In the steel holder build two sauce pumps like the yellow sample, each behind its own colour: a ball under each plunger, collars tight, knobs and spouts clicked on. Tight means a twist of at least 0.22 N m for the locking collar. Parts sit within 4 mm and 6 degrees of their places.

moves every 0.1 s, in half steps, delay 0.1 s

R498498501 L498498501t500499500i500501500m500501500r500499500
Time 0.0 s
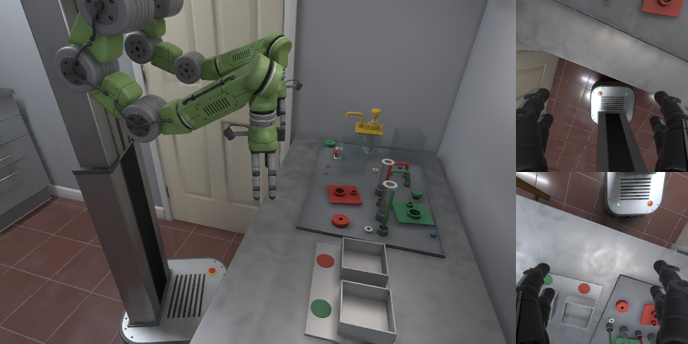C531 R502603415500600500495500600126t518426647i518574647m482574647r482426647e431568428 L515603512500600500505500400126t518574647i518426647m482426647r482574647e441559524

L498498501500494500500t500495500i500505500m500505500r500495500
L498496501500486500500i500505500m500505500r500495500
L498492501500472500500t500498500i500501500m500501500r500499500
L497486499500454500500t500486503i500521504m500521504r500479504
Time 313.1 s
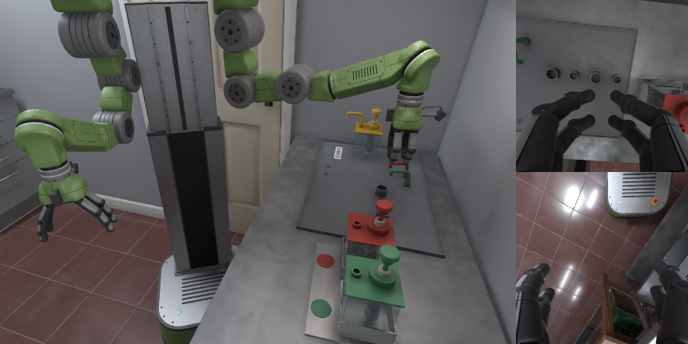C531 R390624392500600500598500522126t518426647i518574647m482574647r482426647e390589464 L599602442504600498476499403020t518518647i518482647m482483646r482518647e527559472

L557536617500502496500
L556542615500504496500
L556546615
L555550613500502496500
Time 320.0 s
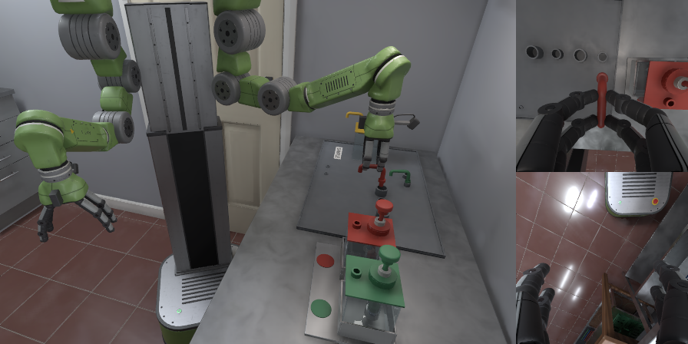C531 R390624392500600500598500522126t518426647i518574647m482574647r482426647e390589464 L575603428504600500474501403006t518511646i518489647m482489646r482510646e514568471

L421504393
L426504399497500503500
L433504409497500503500e491492460
L448502429499498503500e492486467
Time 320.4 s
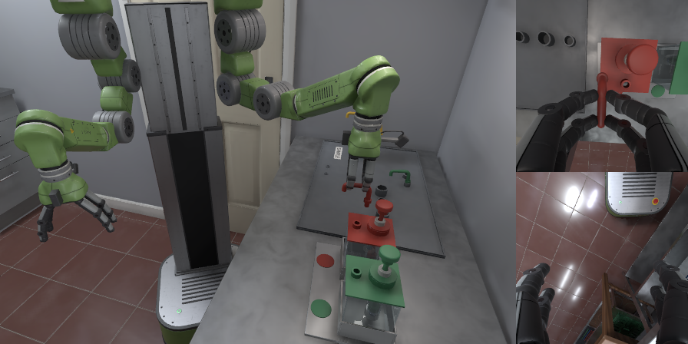C531 R390624392500600500598500522126t518426647i518574647m482574647r482426647e390589465 L559604406502600500475500403006t518511646i518489647m482489646r482510646e511568462

L464500453e494488476
L481500478e497496488
L492498493e500498496
hold
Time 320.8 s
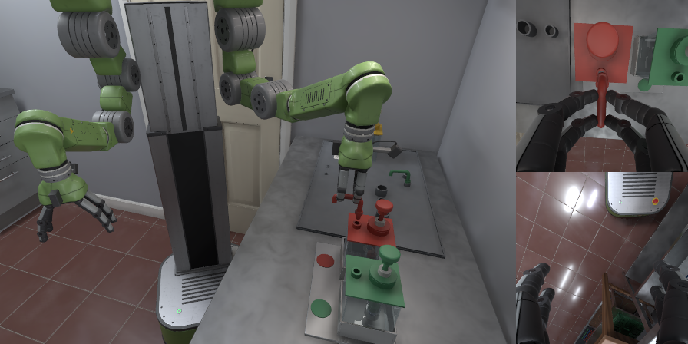C531 R390624392500600500598500522126t518426647i518574647m482574647r482426647e390589465 L553604397501600500476500403006t518511646i518489647m482489646r482510646e510566457

hold
hold
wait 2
L499498503
hold
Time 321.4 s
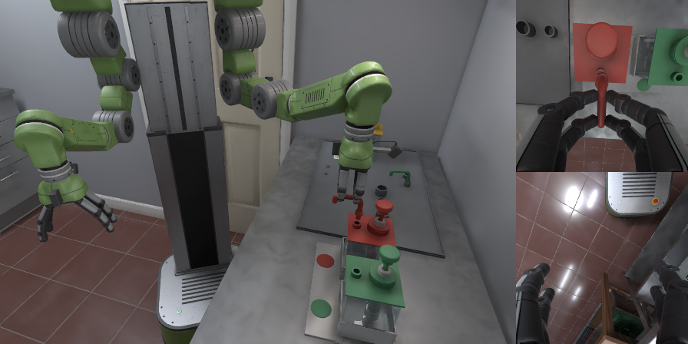C531 R390624392500600500598500522126t518426647i518574647m482574647r482426647e390589465 L553604397501600500476500403006t518511646i518489647m482489646r482510646e510566457

hold
L501508506502504504500
L504516509501506506500
L503516507
L502512504
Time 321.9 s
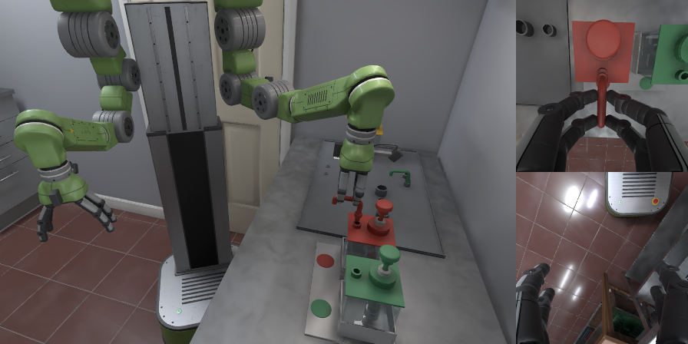C531 R390624392500600500598500522126t518426647i518574647m482574647r482426647e390589465 L553607398498600500473500404006t518511646i518489647m482489646r482510646e510566457

L499512503
L497510503
L496508502e496500502
L498510501e498498501
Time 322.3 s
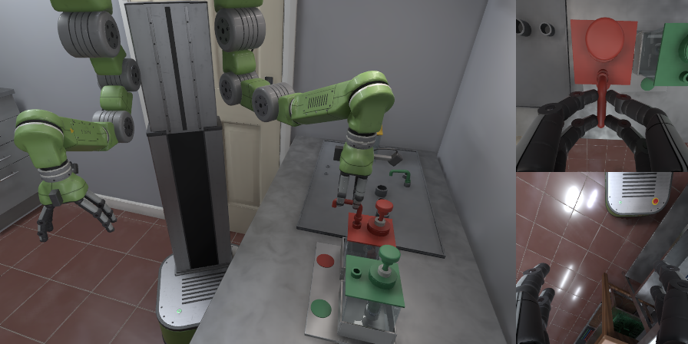C531 R390624392500600500598500522126t518426647i518574647m482574647r482426647e390589465 L553609398498600500473500404006t518511646i518489647m482489646r482510646e510568458

L499512503e498500501
L499512503
hold
hold
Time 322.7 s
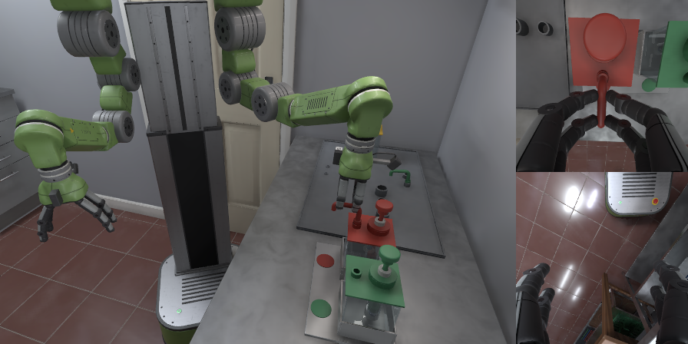C531 R390624392500600500598500522126t518426647i518574647m482574647r482426647e390588465 L553612398498600500473500404006t518511646i518489647m482489646r482510646e510568458

hold
Lt500481490i500528484m500526486r500473485
Lt500468479i500544466m500542469r500457468
Lt500458466i500554446m500553449r500447447
L499500503i500554446
L501506502501500502500
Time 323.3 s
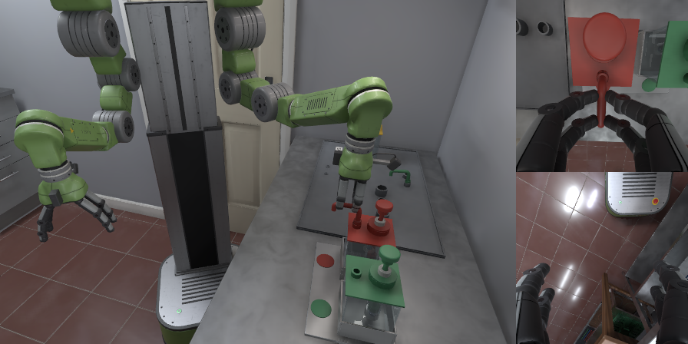C531 R390624392500600500598500522126t518426647i518574647m482574647r482426647e390588465 L553612398498600500473500404004t518509646i518489646m482489646r482509646e510568458

L501512502502500504500i500554445m500553449
L503520501502500505500t500460468r500449448
L505528502502500505500
L507534501503500507500
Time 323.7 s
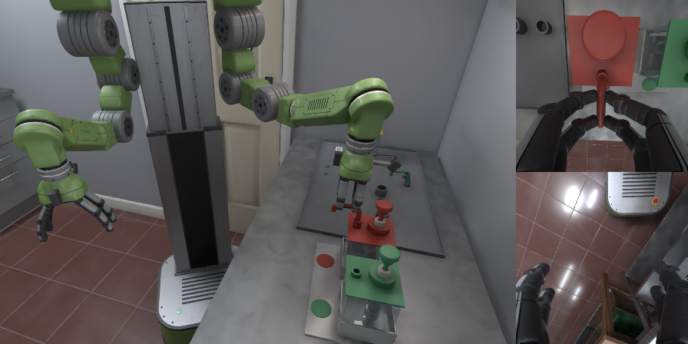C531 R389624393500600500598500522126t518426647i518574647m482574647r482426647e390588465 L553612398496600501473500404004t518509645i518489646m482489645r482509645e511568457

L508540503503500507500i500554448
hold
hold
hold
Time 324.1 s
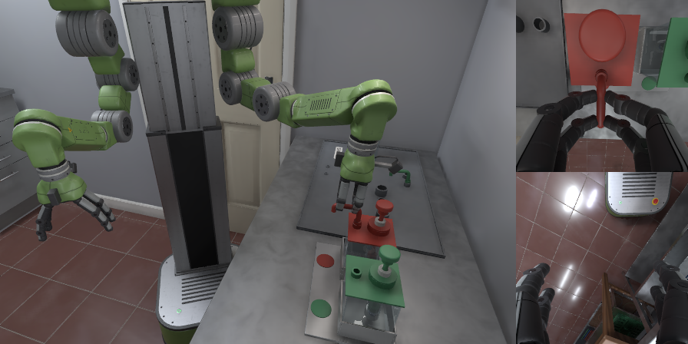C531 R389624393500600500598500522126t518426647i518574647m482574647r482426647e390588465 L553613398494600501473499404004t518509644i518488645m482489645r482509645e512568456

L504530505503500501500
L502520505501500497500t500464474i500551457m500550457r500452457
L500510504499500494500t500468479i500546465m500545466r500456465
L496498506499500492500t500471483i500542471m500541472r500460471
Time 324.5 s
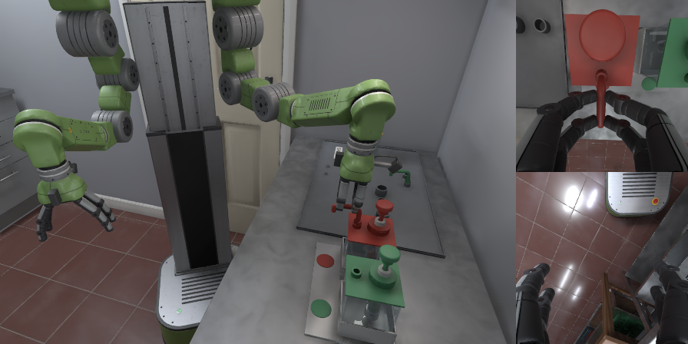C531 R389624393500600500598500522126t518426647i518574647m482574647r482426647e390589465 L553612398496600500473499404004t518509644i518489645m482489645r482509645e511568457

L496492506t500474485i500540474m500538475r500463474
L498488505t500475485i500537476m500536477r500465476
Lt500476486i500536478m500534479r500466478
Lt500476487i500535479m500533480r500467479
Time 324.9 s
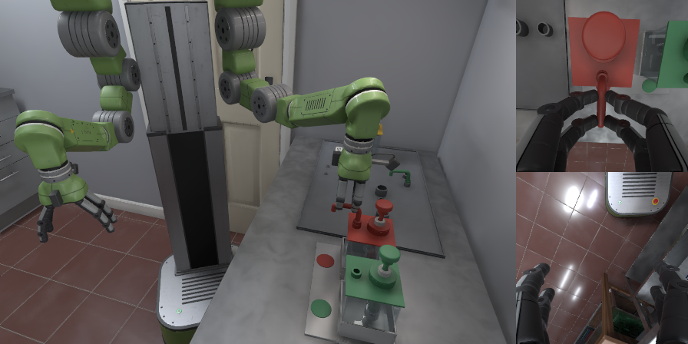C531 R390624392500600500598500522126t518426647i518574647m482574647r482426647e390588465 L553612398499600500473500404005t518510645i518489646m482489646r482509646e509569458

Lt500477488i500534480m500532481r500468480
Li500533480r500469481
Lt500478488m500531482
L500498500501500497500
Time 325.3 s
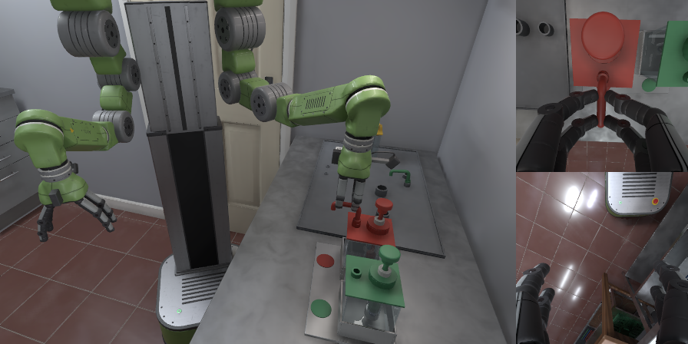C531 R390624392500600500598500522126t518426647i518574647m482574647r482426647e390588465 L553611398499600500473500404005t518510646i518489646m482489646r482509646e509568459

L498498496505496498500i500532481r500470482
L495500494507494497500m500530483
L496502495
L497504499502498499500
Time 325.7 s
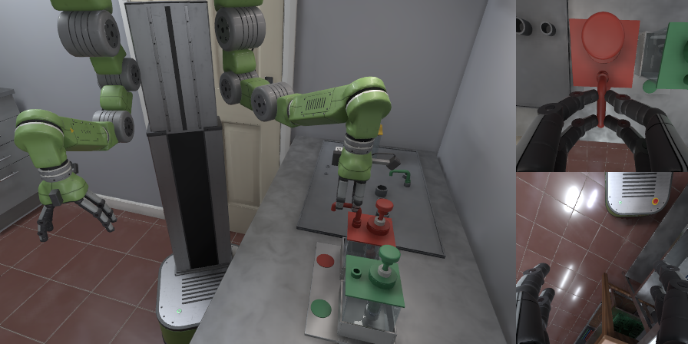C531 R390624393500600500598500522126t518426647i518574647m482574647r482426647e390588465 L553611398500600502475502403005t518510646i518489646m482489646r482509646e510567457

hold
hold
hold
Lt500483492i500525487m500523488r500477488
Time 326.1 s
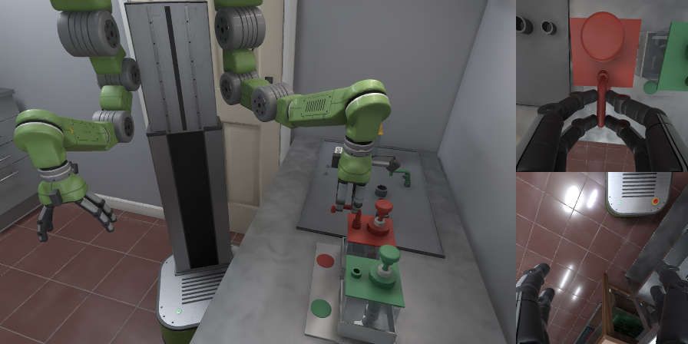C531 R390624392500600500598500522126t518426647i518574647m482574647r482426647e390588465 L553612397500600504476504403005t518510646i518489646m482489646r482509646e510567456

Lt500494498i500509497m500508497r500492497
Lt500501500i500499500m500499500r500501500
Lt500501500
Lt500501499i500499499m500499499r500501499
Lt500502499i500499499m500499499r500502499
Lt500505500i500496500m500496500r500505500
Lt500505500i500496500m500495500r500506500
Lt500503501m500497501r500504501
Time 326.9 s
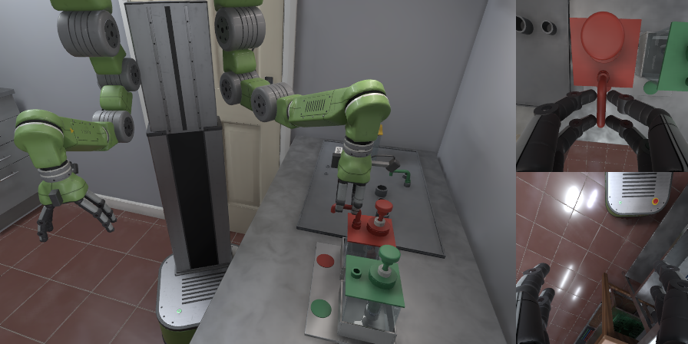C531 R390624392500600500598500522126t518426647i518574647m482574647r482426647e390588465 L553612397500600504476504403012t518513646i518485646m482486646r482513646e510568456

hold
L498496501t500501500
L498486501
L499476503
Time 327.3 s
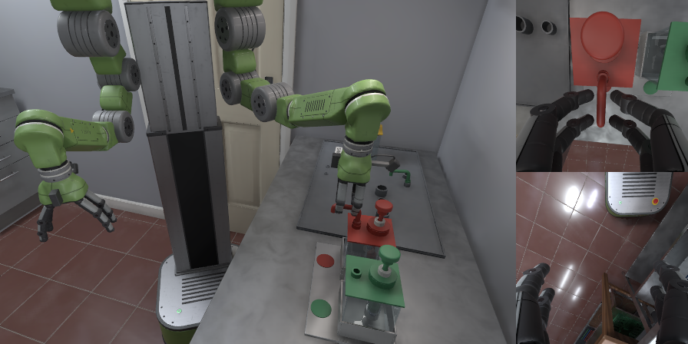C531 R390624392500600500598500522126t518426647i518574647m482574647r482426647e390588465 L553612397500600504476504403020t518517647i518482646m482482647r482518647e510567456

L499470503
L499470503
L499480503
hold
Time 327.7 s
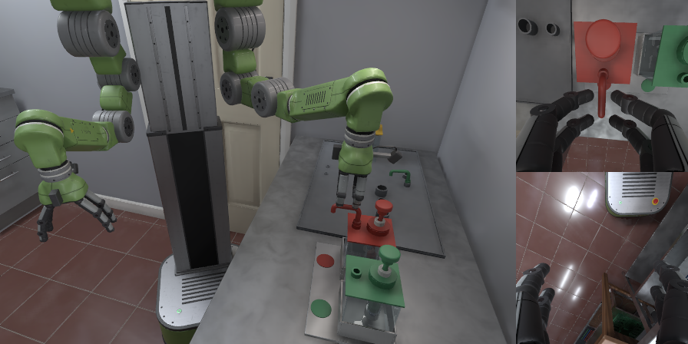C531 R390624392500600500598500522126t518426647i518574647m482574647r482426647e390588465 L553606397500600504476504403020t518518646i518482646m482482647r482518647e510564456

hold
L498498501
L498496501t500501500i500499500m500499500r500501500
L499486503498500496500
L504478509498500495500
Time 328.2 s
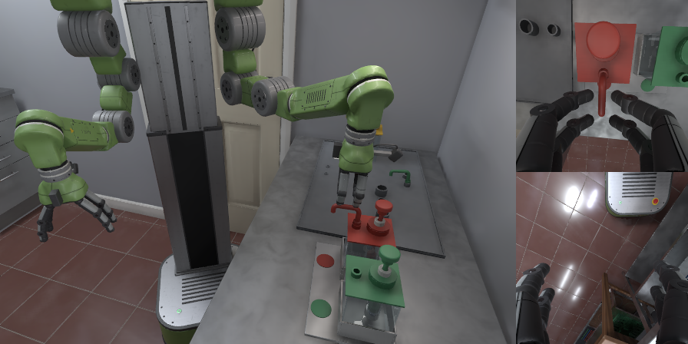C531 R390624392500600500598500522126t518426647i518574647m482574647r482426647e390588465 L553605397500600504476504403021t518519646i518481646m482482647r482518647e510563456

L518478531495500489500r500501500
L539488557493502485500e491524539
L556506580492502482500
L567522595494502481500
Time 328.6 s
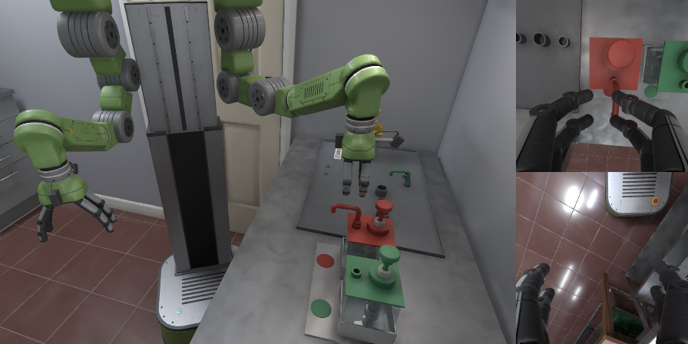C531 R390624392500600500598500522126t518426647i518574647m482574647r482426647e390588465 L559602404509600499475502403022t518519646i518481646m482481647r482519647e508565461

L572530602494502481500
L574534601493502479500
L574534601493502479500
L571532600493500479500
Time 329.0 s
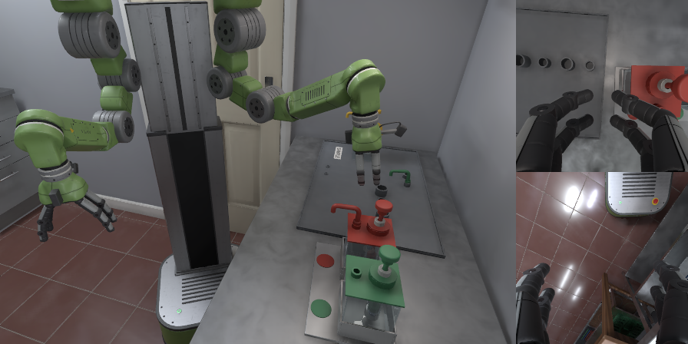C531 R390624393500600500598500522126t518426647i518574647m482574647r482426647e390589465 L572607422520598494474499403022t518519646i518481646m482481647r482519647e506575473

L571530600491500480500
L571530600492502482500
L574532601498502490500
L575532600503502501500
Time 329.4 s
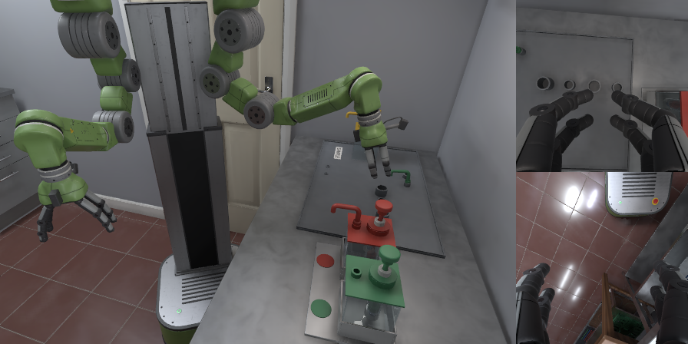C531 R390624392500600500598500522126t518426647i518574647m482574647r482426647e390589464 L588614442533594488473497404022t518519646i518481646m482481647r482519647e503583481

L577530599505502511500
L577530599507502515500
L577530599507502515500
L575530600507502515500
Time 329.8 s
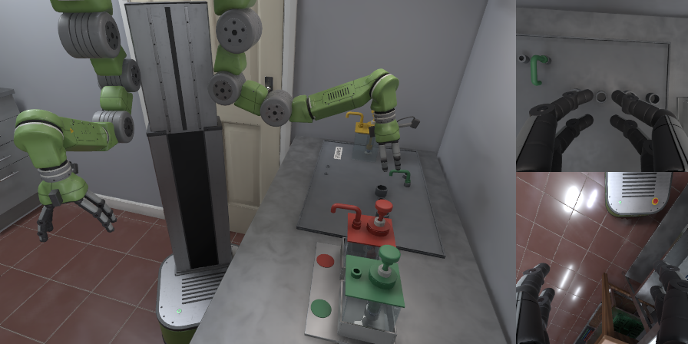C531 R390624392500600500598500522126t518426647i518574647m482574647r482426647e390589465 L606622464526596490472498404022t518519646i518481646m482481647r482519647e514581484

L575528598507500515500
L572528597507500515500
L565524587508502512500
L555520574507502510500
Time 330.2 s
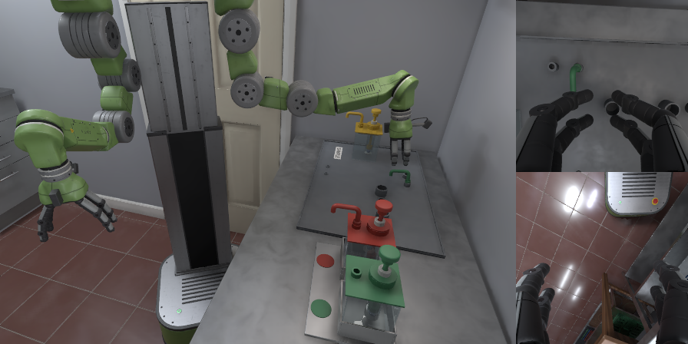C531 R390624393500600500598500522126t518426647i518574647m482574647r482426647e390589465 L622629484515599493471498404022t518519646i518481646m482481647r482519647e533575488

L538512551505500506500
Re500498500 L523506531503500503500e534494511
L508500512
L499498503
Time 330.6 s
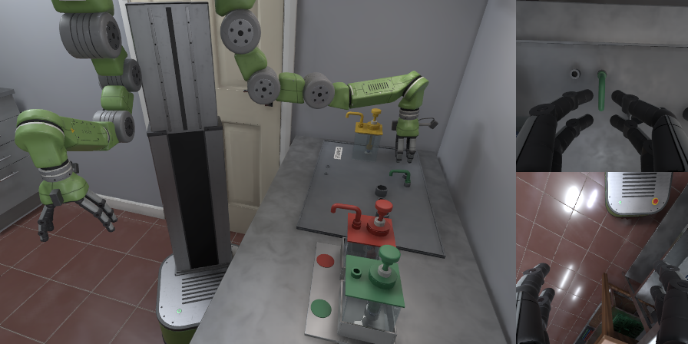C531 R390624393500600500598500522126t518426647i518574647m482574647r482426647e390589465 L630632494511599496470500405022t518519646i518481646m482481647r482519647e545570492

L498496501500500500500
L498498501
hold
L498500501e500488500
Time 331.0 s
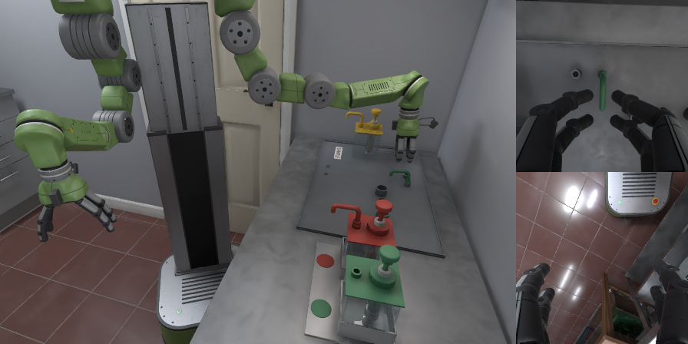C531 R390624393500600500598500522126t518426647i518574647m482574647r482426647e390588465 L630631494511599496470500405022t518519646i518481646m482481647r482519647e546570492

L497512499
L497524499
L496546500
L498556501
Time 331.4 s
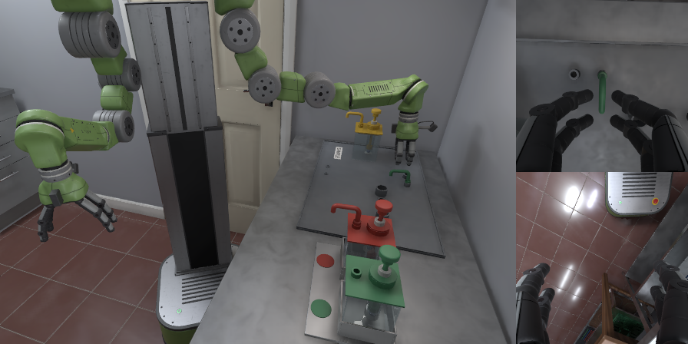C531 R390624393500600500598500522126t518426647i518574647m482574647r482426647e390588465 L630635494510599496470500405022t518519646i518481646m482481647r482519647e546570492

L497552499
L498534501
L496516502
L496504502
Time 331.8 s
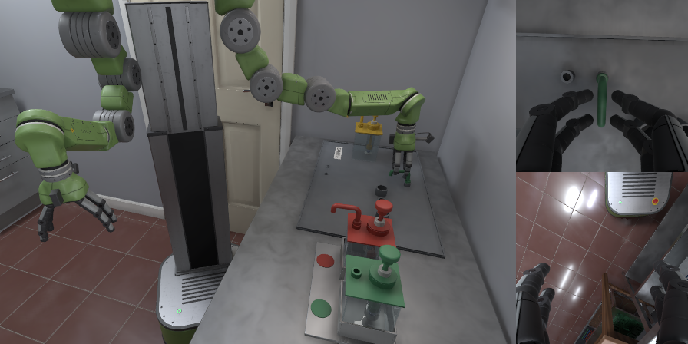C531 R390624393500600500598500522126t518426647i518574647m482574647r482426647e390588465 L630645494510599496470499404022t518519646i518481646m482481647r482519647e547573492

hold
hold
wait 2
Lt500496500i500505500m500505500r500495500
hold
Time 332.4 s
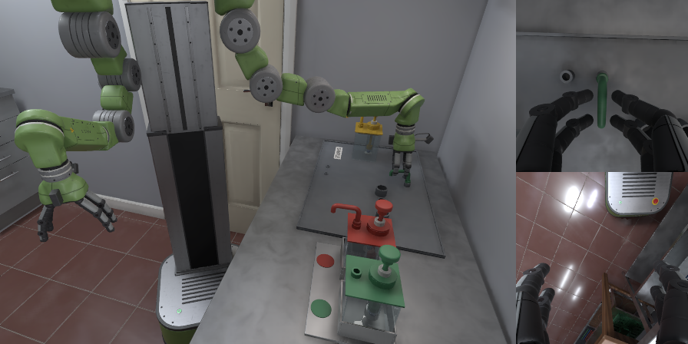C531 R390624393500600500598500522126t518426647i518574647m482574647r482426647e390588465 L630645493510599496470500405022t518519646i518481646m482481647r482519647e546573492

Lt500496500i500505500m500505500r500495500
Lt500496500i500505500m500506500r500495500
Lt500496500i500505500m500505500r500495500
Lt500496501i500505500m500506500r500494500
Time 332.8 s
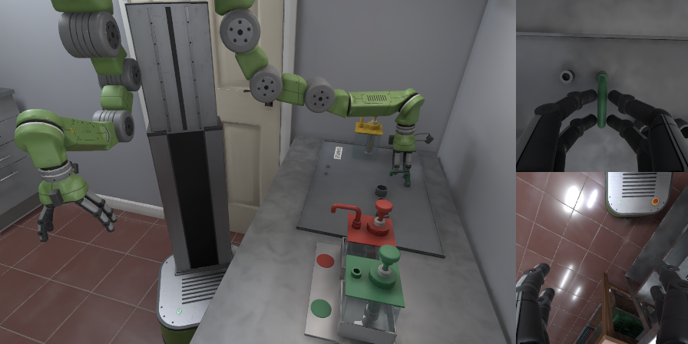C531 R390624393500600500598500522126t518426647i518574647m482574647r482426647e390588465 L630645493510599496470500405013t518515646i518486647m482486647r482514647e546573492

Lt500498499i500504498m500506498r500495498
Lt500493496i500512494m500514493r500487493
Lt500487493i500520490m500521489r500479489
Lt500486494i500520490m500522489r500478489
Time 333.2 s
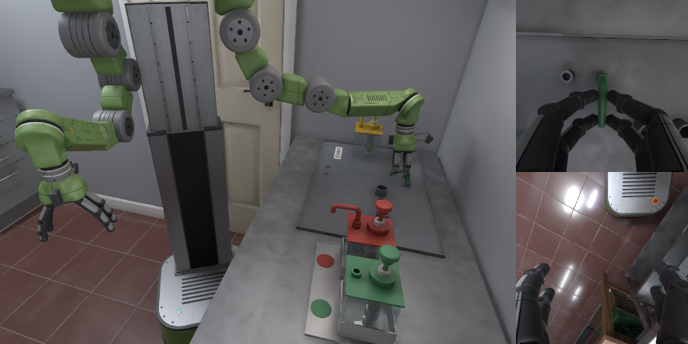C531 R390624393500600500598500522126t518426647i518574647m482574647r482426647e390588465 L629645494510599496470500405008t518512646i518489646m482489647r482512647e546573492

Lt500487494m500521489
hold
L496492502
L496484502
